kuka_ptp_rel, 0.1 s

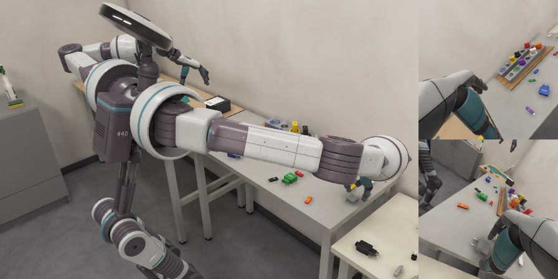R joints 101 64 -107 74 134 -61 -94, 677 -476 44, 0 -1 -100, 9 100 -1, 32, tips 22 22 154, 21 94 155, 9 54 92. L joints 67 95 -42 131 79 -57 28, 535 397 326, 0 0 -100, -97 26 0, 119, tips 22 14 152, 30 -130 154, 6 -130 154. Torso joints 498. Base. Camera -432 -1093 1008, 49 72 -50, 79 -61 -9

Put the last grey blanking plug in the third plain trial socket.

R: PTP_REL {A1 -0.03, A2 -0.47, A3 -0.91, A4 -0.33, A5 0.71, A6 0.60, A7 -0.80}
R: GRIP(31.7)
L: PTP_REL {A1 -0.01, A2 -0.02, A3 0.00, A4 0.04, A5 -0.05, A6 -0.03, A7 0.06}
